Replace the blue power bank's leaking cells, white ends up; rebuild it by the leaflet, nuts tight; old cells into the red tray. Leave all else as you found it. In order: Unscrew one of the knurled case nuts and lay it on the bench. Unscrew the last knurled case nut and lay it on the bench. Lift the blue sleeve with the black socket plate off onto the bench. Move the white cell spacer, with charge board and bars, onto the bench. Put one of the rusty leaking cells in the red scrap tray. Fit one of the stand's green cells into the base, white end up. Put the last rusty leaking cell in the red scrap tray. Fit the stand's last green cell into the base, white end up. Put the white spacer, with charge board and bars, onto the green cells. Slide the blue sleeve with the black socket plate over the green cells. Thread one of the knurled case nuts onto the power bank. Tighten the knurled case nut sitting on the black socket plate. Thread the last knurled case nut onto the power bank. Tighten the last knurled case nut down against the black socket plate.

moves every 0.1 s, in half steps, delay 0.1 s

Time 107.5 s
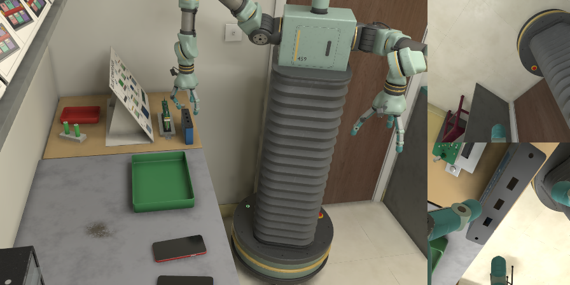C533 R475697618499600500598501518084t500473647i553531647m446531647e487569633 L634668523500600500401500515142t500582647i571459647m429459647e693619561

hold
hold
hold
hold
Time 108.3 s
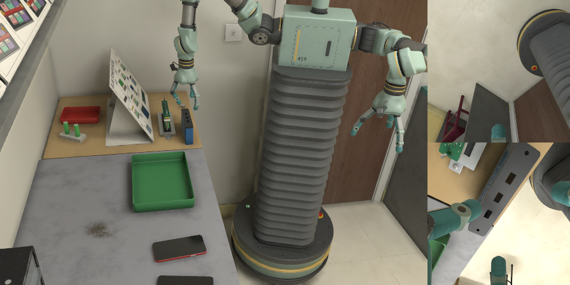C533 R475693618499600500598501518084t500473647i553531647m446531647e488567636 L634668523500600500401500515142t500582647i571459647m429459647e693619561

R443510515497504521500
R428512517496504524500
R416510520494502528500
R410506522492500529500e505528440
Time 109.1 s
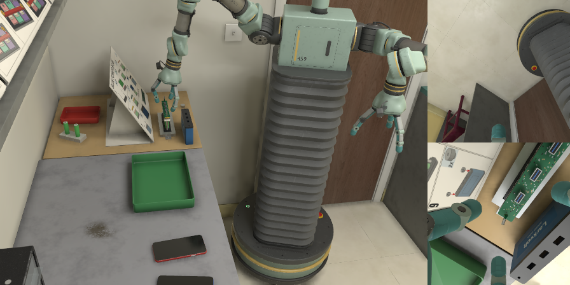C533 R451696623475597494595526516084t500473647i553531647m446531647e489573622 L634668523500600500401500515142t500582647i571459647m429459647e693619561

R460488523494488502500e516556417
R477486524496488493500e516560421
R494484528500490486500e517562425
R509484530503494479500e517566430
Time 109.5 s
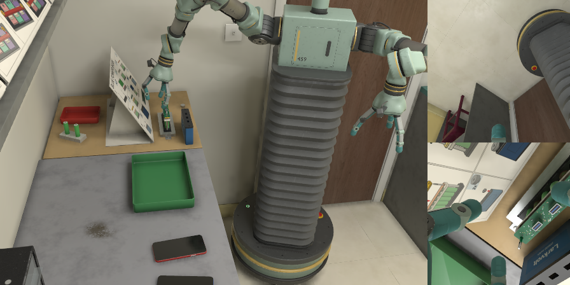C533 R442695626472595489593530521084t500473647i553531647m446531647e491581609 L634668523500600500401500515142t500582647i571459647m429459647e693619561

R519482530506498475500e518566434
R528480532509502473500e516562443
R529478531512506474500e516558450
R531480530513508475500e514552458
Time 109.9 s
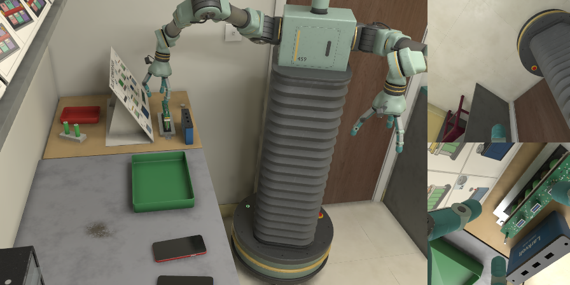C533 R444693631485598491596517524084t500473647i553531647m446531647e493591599 L634668523500600500401500515142t500582647i571459647m429459647e693619561

R528482525512508478500e514546465
R525484520511508484500e512536474
R517486515507506489500e510526479
R511490510e505516490
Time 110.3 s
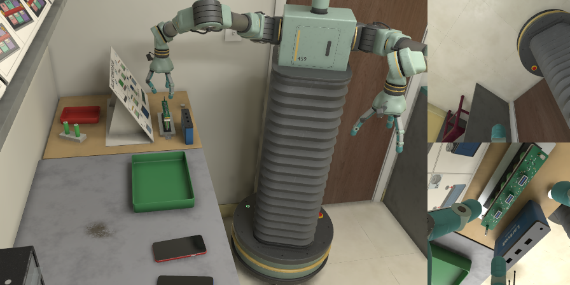C533 R449690635497600498598503520084t500473647i553531647m446531647e495599594 L634668523500600500401500515142t500582647i571459647m429459647e693619561

R506494506502502496500
hold
hold
hold
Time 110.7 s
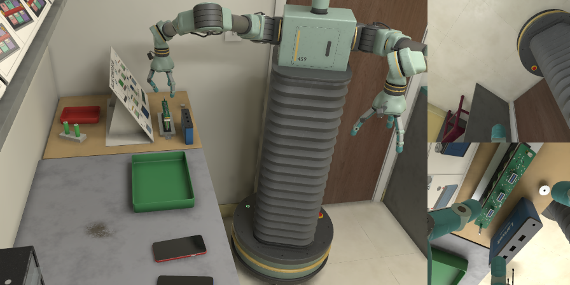C533 R450689636500600500598500518084t500473647i553531647m446531647e495601593 L634668523500600500401500515142t500582647i571459647m429459647e693619561

R501524502
R501550502
R502570503
R502568503
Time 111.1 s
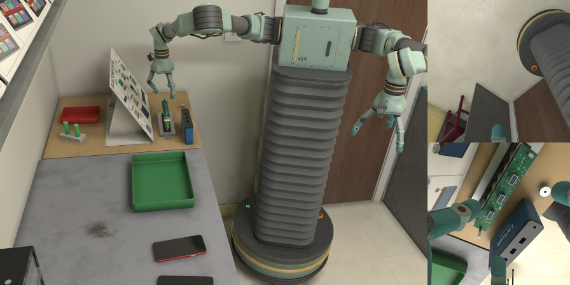C533 R450692636500600500598500518084t500473647i553531647m446531647e495603592 L634668523500600500401500515142t500582647i571459647m429459647e693619561

R502548503
hold
hold
hold
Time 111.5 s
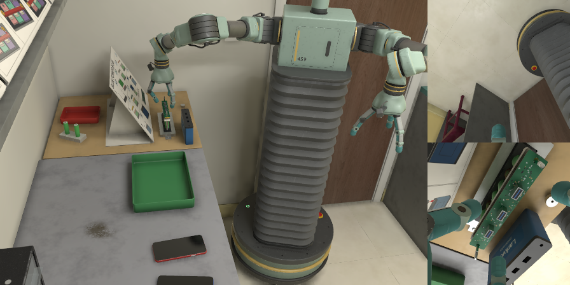C533 R450702636500600500598499518084t500473647i553531647m446531647e492610592 L634668523500600500401500515142t500582647i571459647m429459647e693619561

hold
R501516502
R501534502498500501500
R501548502
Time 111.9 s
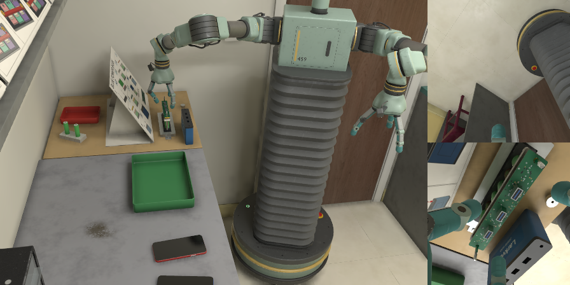C533 R450702636500600500598500518084t500473647i553531647m446531647e492610592 L634668523500600500401500515142t500582647i571459647m429459647e693619561

R502548503
R502546503
R504540502
R503528501
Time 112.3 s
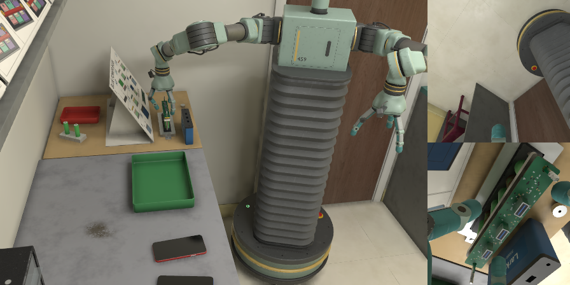C533 R450711636500600500598500518084t500473647i553531647m446531647e490617592 L634668523500600500401500515142t500582647i571459647m429459647e693619561

hold
hold
hold
hold
